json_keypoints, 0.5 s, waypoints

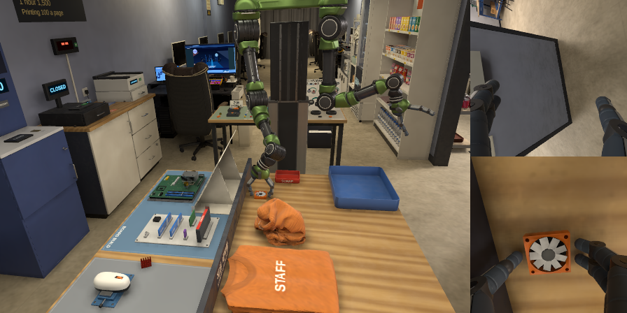R 520 -114 838, 0 0 -100, -3 100 0, 71, tips 0 -45 146, 12 43 147, -12 43 147. L 265 636 1122, 32 71 -62, -25 -57 -78, 126, tips 0 75 145, 12 -74 147, -12 -74 147. Base. Camera 1871 37 1624, -90 -18 -39, -17 98 -5
{"right": {"points": [519.8, -113.6, 957.8, 521.3, -159.4, 837.9, 518.4, -68.4, 837.7], "thumb": [0.0, -44.7, 145.6], "index": [11.5, 43.3, 146.6], "middle": [-11.5, 43.4, 146.6]}, "left": {"points": [226.0, 550.0, 1196.5, 246.3, 594.4, 1064.7, 283.6, 677.0, 1179.3], "thumb": [0.0, 75.2, 145.4], "index": [11.5, -74.1, 146.5], "middle": [-11.5, -74.1, 146.5]}, "base": [0.0, 0.0, 0.000]}

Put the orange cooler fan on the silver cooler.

{"right": {"points": [519.4, -113.8, 957.4, 520.3, -143.3, 837.5, 518.4, -84.9, 837.4], "thumb": [0.0, -16.6, 140.8], "index": [11.5, 20.5, 143.8], "middle": [-11.5, 20.5, 143.8]}, "left": {"points": [225.9, 549.8, 1196.4, 246.3, 594.3, 1064.7, 283.4, 676.8, 1179.4]}, "base": [0.0, 0.1, 0.000]}
